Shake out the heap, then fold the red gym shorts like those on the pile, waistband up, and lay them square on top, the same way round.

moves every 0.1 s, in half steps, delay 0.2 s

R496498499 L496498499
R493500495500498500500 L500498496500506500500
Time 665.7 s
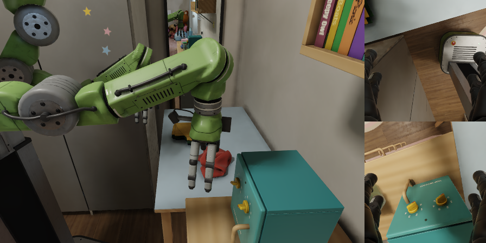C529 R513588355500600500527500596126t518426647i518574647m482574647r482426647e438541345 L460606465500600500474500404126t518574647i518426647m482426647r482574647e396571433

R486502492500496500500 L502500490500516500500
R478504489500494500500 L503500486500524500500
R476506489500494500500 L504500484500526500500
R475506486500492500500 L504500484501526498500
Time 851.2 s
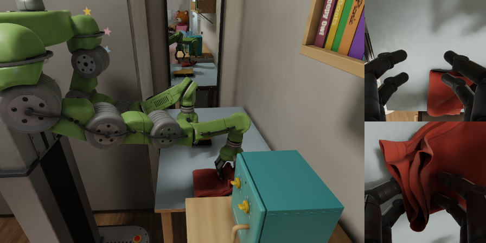C529 R545661425490600500401490497028t518478647i518522647m482522646r482478647e482584393 L504638459500600500600500503050t519533646i518467646m482467647r482533646e431602459

R498498498500500498500t500498500i500502500m500502500r500498500
R498498498t500494500i500506500m500507500r500494500
Rt500498500i500502500m500503500r500497500
R498496498500500498500t500493500i500508500m500508500r500492500
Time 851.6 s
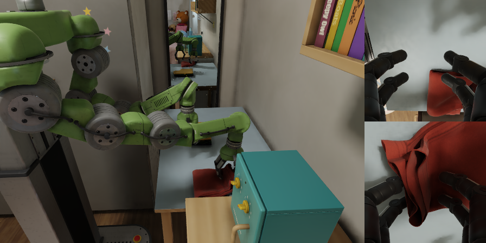C529 R545661425492600500400492497039t518472647i518527647m482527647r482473647e482585393 L504638459500600500600500503050t519533646i518467646m482467647r482533646e431602459

R498498498t500498500i500503500m500502500r500498500
Rt500495500i500506500m500505500r500495500
R500496500
hold
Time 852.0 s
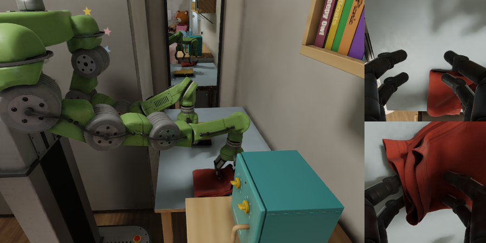C529 R546661425492600500400492497049t518467647i518532647m482532647r482468647e482585393 L504638459500600500600500503050t519533646i518467646m482467647r482533646e431602459

R498496498500500498500r500498500
hold
hold
hold
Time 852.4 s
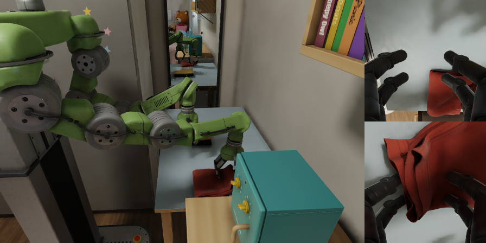C529 R546661425493600500400493497055t518464647i518536647m482535647r482465647e481585393 L504638459500600500600500503050t519533646i518467646m482467647r482533646e431602459

hold
R504498498501500494500
R510496499501500488500
R514496500500500486500
R516496500500500486500
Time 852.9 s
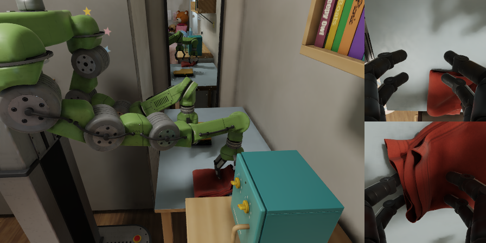C529 R547661425497600500400497497056t518464647i518536647m482535647r482464647e480587392 L504638459500600500600500503050t519533646i518467646m482467647r482533646e431602459

R516496498500500486500
R516498498502500486500
R516498500502500486500
R516498500502500486500
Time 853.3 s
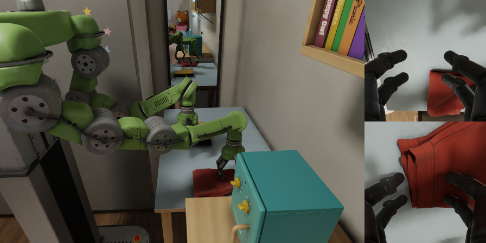C529 R551660425505600500400505497056t518464647i518536647m482535647r482464647e478590392 L504638459500600500600500503050t519533646i518467646m482467647r482533646e431602459

R516500498500500486500
R518500498499500488500
R518502498501500488500
R518502500501500488500
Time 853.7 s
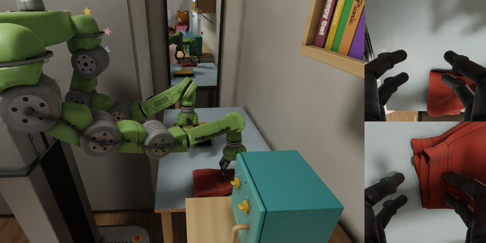C529 R555660425515599500401515497056t518464647i518536647m482535647r482464647e477592391 L504638459500600500600500503050t519533646i518467646m482467647r482533646e431602459

R516502498501500488500
R514500500499500490500
R510492497499500490500
R510482497501500490500
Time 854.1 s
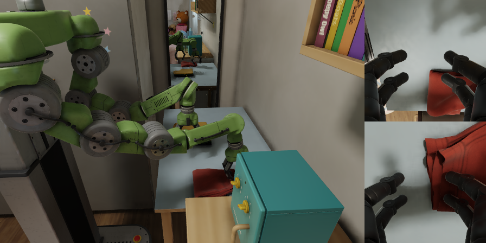C529 R560661426522598501403522497056t518464647i518536647m482535647r482464647e476593391 L504638459500600500600500503050t519533646i518467646m482467647r482533646e432602459

R507472495501500490500
R505464493t500498500i500503500m500503500r500497500
R495458489t500492500i500508500m500509500r500492500
R490452483t500487500i500513500m500514500r500487500
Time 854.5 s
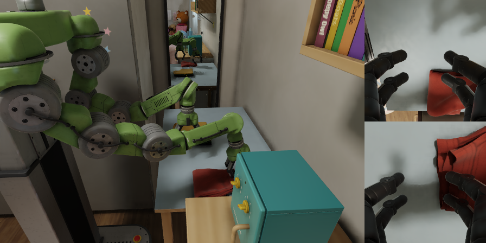C529 R562657425528596501404528497056t518464647i518536647m482535647r482464647e474595390 L504638459500600500600500503050t519533646i518467646m482467647r482533646e431602459

R483450474500500504500t500486500i500514500m500515500r500485500
R477448469499500506500t500490500i500510500 L498498498
R472452466499500508500
R470460468499500508500
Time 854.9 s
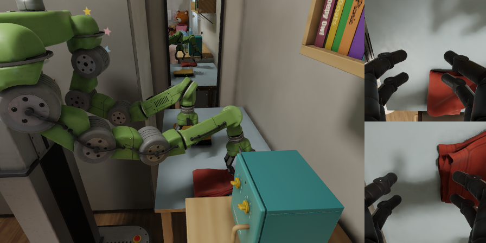C529 R559646421527596501404527497086t518449647i518551647m482551647r482449647e473596388 L504638459500600500600500503050t519533646i518467646m482467647r482533646e432602459

R469468470499500508500
R469474470499500506500
R465478470499500506500
R463480471499500508500
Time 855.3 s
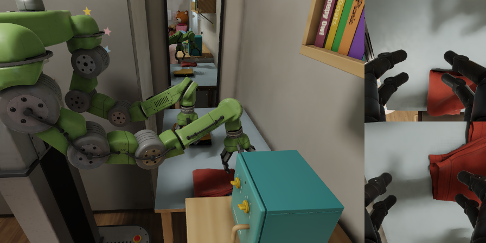C529 R554640415524597501403524497089t518447647i518552647m482553647r482447647e470598384 L504638459500600500600500503050t519533646i518467646m482467647r482533646e432602459

R461480471499500508500
R459482471499500508500
R457488471499500508500
R455490473499500508500
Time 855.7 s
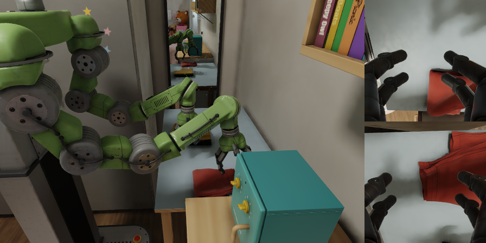C529 R546635409519598501402519497089t518447647i518552647m482553647r482447647e466600381 L504638459500600500600500503050t519533646i518467646m482467647r482533646e432602459

R453492472499500508500
R455494475499500506500
R470498482
hold
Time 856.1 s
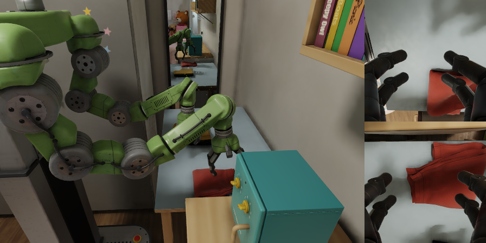C529 R538634404516599501401516497089t518447647i518552647m482553647r482447647e460602378 L504638459500600500600500503050t519533646i518467646m482467647r482533646e432602459

hold
R500500500500500502500
hold
R495498495t500504500i500498500m500498500r500502500 L498498498t500498500i500503500m500503500r500497500
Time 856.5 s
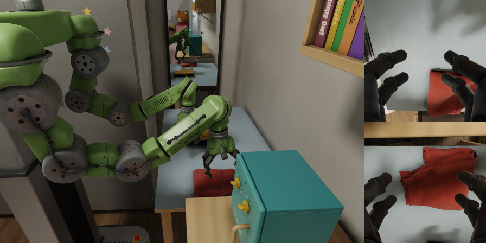C529 R535634402515599501401515497089t518447647i518552647m482553647r482447647e459602377 L504638459500600500600500503050t519533646i518467646m482467647r482533646e432602459

R484498480500500502500t500507500i500493500m500492500r500508500 L498500486500500498500t500497499i500505499m500505499r500495499
R474500463500500504500t500506500i500491500m500490500r500510500e486512484 L499500472501500494500t500489498i500516497m500516497r500484497e493498493
R467502452499500506500t500502500i500496500m500495500r500504500 L499502460501500494500t500498500i500503500m500503500r500497500e491498493
R464502449499500506500i500496500m500496500r500504500 L499504458501500494500t500502501i500497501m500497501r500503501e493504493
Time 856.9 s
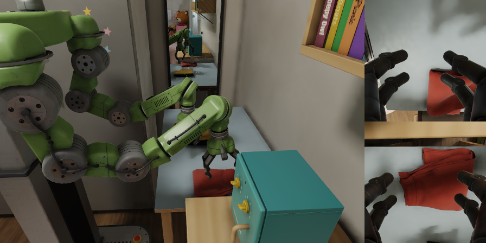C529 R533634399513599501401513497078t518453647i518547647m482547647r482453647e458603376 L505639456501600500600499503039t519528645i518473646m482473646r482527646e431602459

R462502447499500506500t500501500 L501504456501500492500e493510491
R462502447499502506500t500502500 L501506456499500490500
R464500449499500506500t500504500 L501508456499500490500
R463502453499500506500t500502500i500496500m500496500r500504500 L501510456499500492500
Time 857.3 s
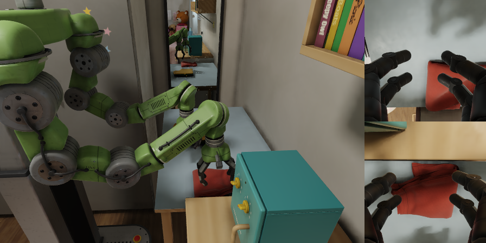C529 R527635390510600501401510497075t518453647i518544647m482544647r482456647e451603370 L505639449506600501600494503043t519530646i518471646m482471647r482529646e429603457

R465502458499500506500t500508500i500487499m500487499r500513499 L503510456499500490500
R466502462499500506500t500502500i500498500m500498500r500502500 L503512454499500490500
R468502468499500506500i500504500m500504500r500496500 L503512456499500490500
R469502472499500506500r500493500 L503512456499500490500
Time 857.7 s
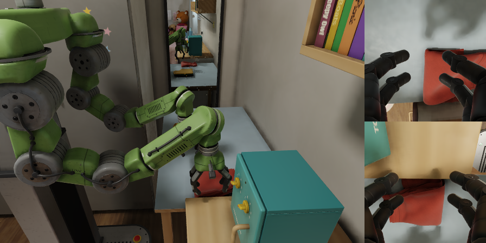C529 R519635379506600501400506497060t518460647i518536647m482536646r482464646e445603366 L506642438513599501599487503044t519530646i518470646m482470647r482530646e428608455

R471502474t500498500 L503514458499500488500
R473502477500500504500 L503516460499500488500
R472502479500500504500 L502516462499500490500
R474502481500500504500 L504518464499500490500
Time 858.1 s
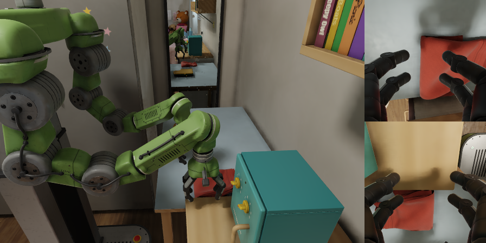C529 R513636374503600501400503497069t518457647i518543647m482542647r482458647e440602364 L507645431520598501598480503044t519530646i518470646m482470647r482530646e427611454

R478500485500500504500 L504522466499500490500
R481500488 L504522468499500488500
R483502490 L503522472499500490500
R483500492498500502500 L503520474501500490500
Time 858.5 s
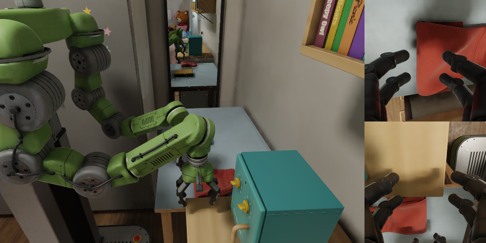C529 R509636371501600501400501497070t518457647i518543647m482543647r482457647e436601363 L509649423526596501596474503044t519530646i518470646m482470647r482530646e426614453

R485500494 L505518476499500490500
R488500499500500502500 L502516480499502492500
R494500499 L499510488499502494500
hold
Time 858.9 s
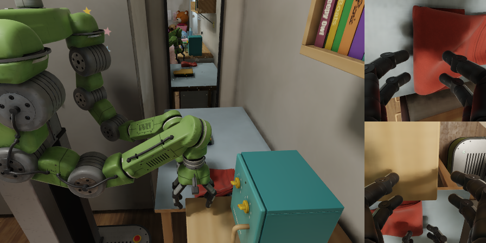C529 R506636369500600500400500497070t518457647i518543647m482543647r482457647e434601363 L510653418533594501594467503044t519530646i518470646m482470647r482530646e425616452

hold
R498498502
hold
hold
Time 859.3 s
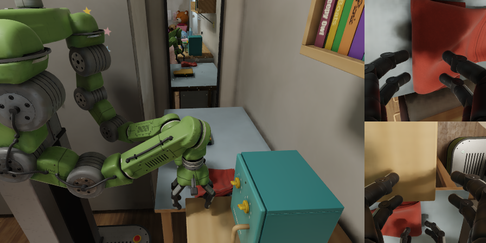C529 R505636369499600500400499497070t518457647i518543647m482543647r482457647e434601363 L510654417534594501594466503044t519530646i518470646m482470647r482530646e424617453

R498500502
R498500504
hold
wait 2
L500512500
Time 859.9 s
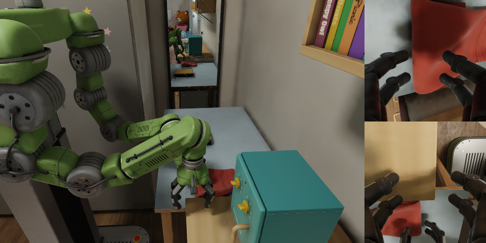C529 R505637370499600500400499497070t518457647i518543647m482543647r482457647e434601363 L510654417534594501594466503044t519530646i518470646m482470647r482530646e424617453

L500522502
L500528502502498500500
L500526502
L500516500500500500500
hold
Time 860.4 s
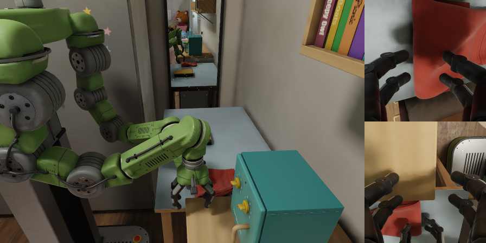C529 R505636369499600500400499497070t518457647i518543647m482543647r482457647e434601363 L510659417534594502594466503044t519530646i518470646m482470647r482530646e424618453

hold
L498500502
hold
L498504502
L498506500
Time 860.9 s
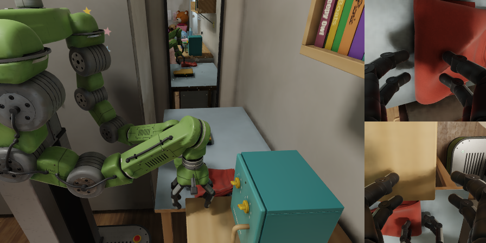C529 R505636369499600500400499497070t518457647i518543647m482543647r482457647e434601363 L511660417534594502594466503044t519530646i518470646m482470647r482530646e424618453

L498508500
L498508500
L498508500
L498508500
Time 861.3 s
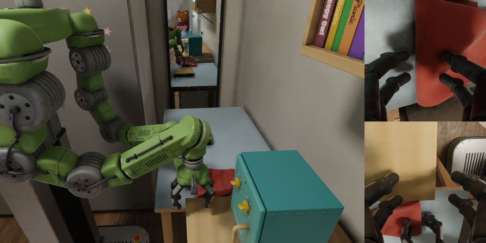C529 R505637369499600500400499497070t518457647i518543647m482543647r482457647e434601363 L511662417534594502594466503044t519530646i518470646m482470647r482530646e423619453

L498510502
L498510502
L496510502
L498508500498500500500
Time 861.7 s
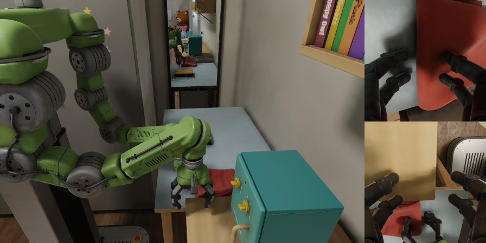C529 R505637369499600500400499497070t518457647i518543647m482543647r482457647e434601363 L510664417534594502594466503044t519530646i518470646m482470647r482530646e423619453

hold
L498498500500500500500
Li500498501m500498501
hold
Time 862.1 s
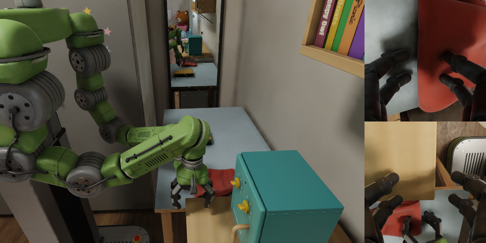C529 R505636370499600500400499497070t518457647i518543647m482543647r482457647e434601363 L510665417534594501594466503043t519530646i518471646m482471646r482530646e423619453

hold
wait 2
L500500500500500498500t500498500i500501500m500501500r500498500
L502500500500500496500t500493499i500510498m500510498r500490498
L504502500501500494500t500483495i500525492m500525492r500476492
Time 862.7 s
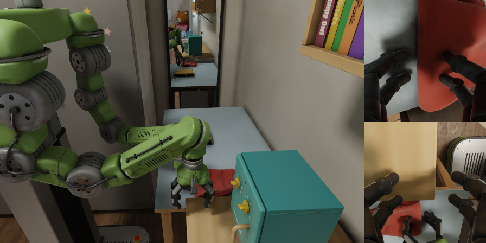C529 R505636369499600500400499497070t518457647i518543647m482543647r482457647e434601363 L510664417534594501594466503043t519530646i518470647m482471647r482529646e423619453

L504500500499502494500t500473490i500538483m500538483r500463483
L504500500499500494500t500473488i500535481m500536481r500465482
L502500502501500494500t500486495i500518493m500520492r500480492
L502500500501500494500t500493499i500509499m500512497r500490499
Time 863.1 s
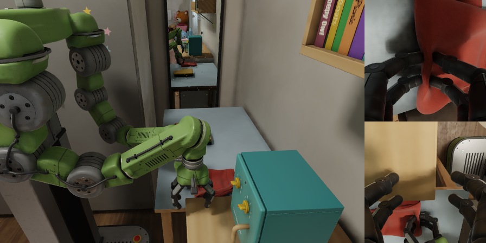C529 R505637369499600500400499497070t518457647i518543647m482543647r482457647e434601363 L512665417538593501593462503003t519512642i518493639m482491641r482508639e422620454

L502500500t500496500i500505500m500508498r500494500
L504500500498500496500t500498501i500504500m500506499r500496501
L504500500501500494500t500499501i500502500m500505499r500498501
L504502500501500494500t500500501i500500501m500502500r500500501
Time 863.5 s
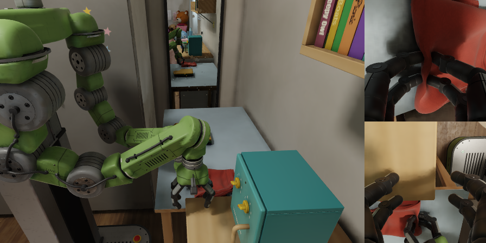C529 R505636369499600500400499497070t518457647i518543647m482543647r482457647e434601363 L512665417541591501591459503005t519512644i518492643m482490644r482509642e421620454

L502502500501500494500t500503502i500493503m500495502r500507503
L504502500t500504502i500492503m500494502r500508503
L502502500500500496500t500501502i500496503m500497502r500504503
L504500500499500494500t500498499i500504499m500504499r500497499
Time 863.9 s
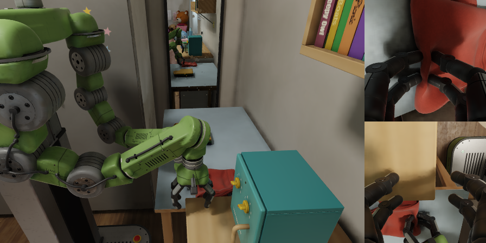C529 R505636369499600500400499497070t518457647i518543647m482543647r482457647e434601363 L513665417544590501590456502013t519515646i518486646m482486646r482514645e420620455

L502500500499500494500t500490496i500515494m500515494r500485494
L502502502501500494500t500485493i500523489m500523489r500478490
L502502502501500494500t500485493i500522489m500522489r500478489
L502502500501500494500t500476487i500533479m500534478r500466479
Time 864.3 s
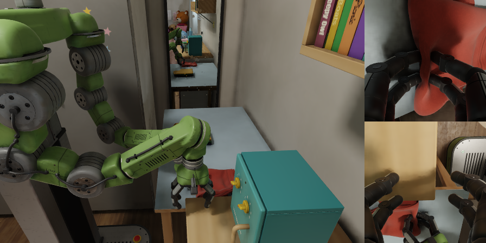C529 R505636369499600500400499497070t518457647i518543647m482543647r482457647e434601363 L514665417547588501588453503005t519512645i518491644m482490645r482511645e419621455

L504502500t500471482i500539471m500541470r500460471
L502504502500500498500t500470481i500539471r500459470
L500504502i500539471
hold
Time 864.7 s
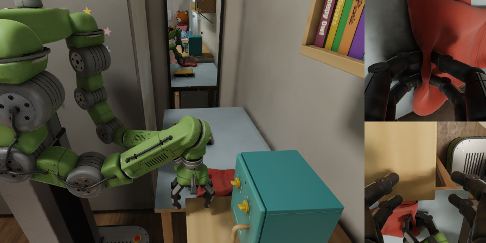C529 R505636369499600500400499497070t518457647i518543647m482543647r482457647e434601363 L515665417550587502587450502003t519511645i518492644m482491644r482510644e418621455

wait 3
L500496502500500504500
L500486502499500506500
L502478500499500508500
L504472500499500508500
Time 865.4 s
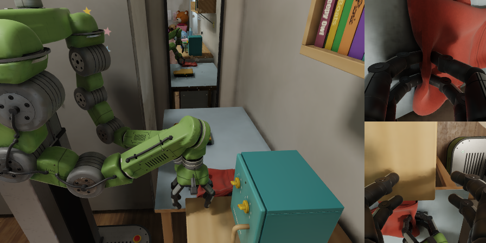C529 R505637369499600500400499497070t518457647i518543647m482543647r482457647e434601363 L515664417548588501587452502003t519511645i518492644m482491644r482510644e419621455

L504470500499500510500
L504468500501500510500
L506466501501500510500
L506464501501500510500
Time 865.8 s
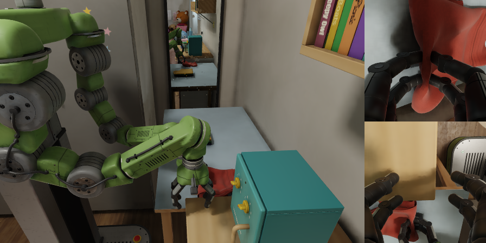C529 R505636369499600500400499497070t518457647i518543647m482543647r482457647e434601363 L516659417543590501590457502003t519511645i518492644m482491644r482510644e423619453

L506464501499498512500
L506462501499500512500
L508462501500500514500
L508460501500502514500
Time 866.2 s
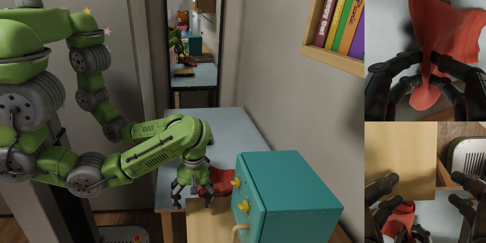C529 R505637369499600500400499497070t518457647i518543647m482543647r482457647e434601363 L517652417535593500593465503003t519511645i518492644m482491644r482510644e429616450

L508460503501502512500
L510460503501504512500
L510462503502504514500
L510462503503506512500
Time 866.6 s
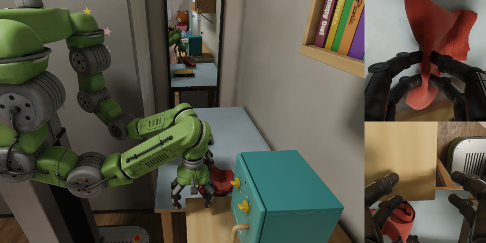C529 R505637369499600500400499497070t518457647i518543647m482543647r482457647e434601363 L519644418527596500596473501003t519511644i518492644m482491645r482509644e437611448

L510464503501506512500
L510466503501506512500m500541469
L510466503501506510500
L506470503501506510500
